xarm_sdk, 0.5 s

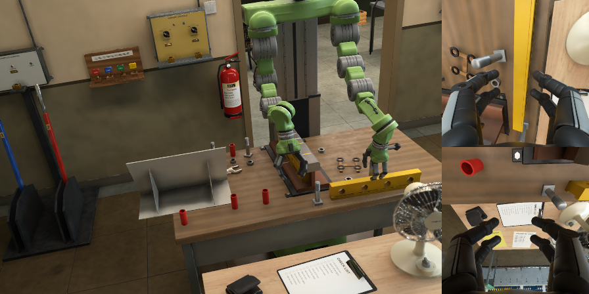R 602 -243 174, 34 1 -94, 0 100 0, 54, tips 18 -35 147, 18 35 147, -18 35 147, -18 -35 147. L 590 111 107, -26 2 -96, 96 -5 -26, 56, tips 18 36 147, 18 -36 147, -18 -36 147, -18 36 147. Base. Camera 1937 -650 1099, -87 9 -48, 16 98 -12
right.set_servo_cartesian([601.7, -243.1, 174.0, 179.7, 20.0, -179.8])
right.set_gripper_position(366)
right.move_thumb(18.5, -34.9, 146.6)
right.move_index(18.4, 35.4, 146.6)
right.move_middle(-18.4, 35.2, 147.1)
right.move_ring(-18.4, -35.2, 147.0)
left.set_servo_cartesian([589.9, 110.7, 107.4, -164.8, -0.3, 87.0])
left.set_gripper_position(375)
left.move_thumb(18.4, 36.0, 146.9)
left.move_index(18.4, -35.7, 146.7)
left.move_middle(-18.4, -35.7, 146.7)
left.move_ring(-18.4, 35.6, 146.7)
base.move(0.0, 0.0, 0.0)

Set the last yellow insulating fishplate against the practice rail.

right.set_servo_cartesian([601.6, -243.1, 174.1, 179.8, 20.0, -179.8])
right.set_gripper_position(365)
right.move_thumb(18.5, -35.1, 146.6)
right.move_index(18.4, 35.3, 146.5)
right.move_middle(-18.4, 35.4, 147.1)
right.move_ring(-18.4, -35.0, 146.5)
left.set_servo_cartesian([589.9, 119.2, 88.3, -164.7, -0.3, 87.0])
left.set_gripper_position(374)
left.move_index(18.4, -36.5, 146.8)
left.move_middle(-18.4, -36.5, 146.8)
left.move_ring(-18.4, 36.5, 146.8)
base.move(0.0, -0.1, 0.0)
